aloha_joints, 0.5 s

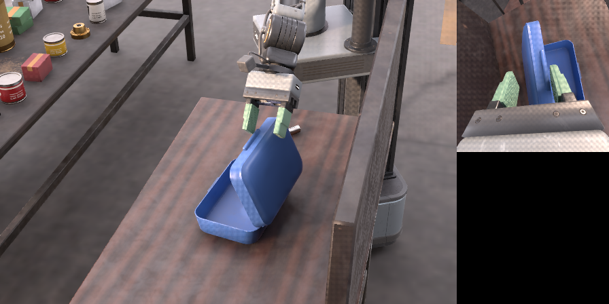R joints -71 52 55 -18 28 33, 329 684 200, 37 62 -69, 79 -60 -12, 54. Torso joints 366. Camera 568 1727 923, -13 -80 -59, -98 19 -4
[-1.233, 0.906, 0.968, -0.310, 0.484, 0.577, 0.57, 0.366]

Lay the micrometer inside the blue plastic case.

[-1.340, 1.024, 0.770, -0.569, 0.673, 0.670, 0.57, 0.366]
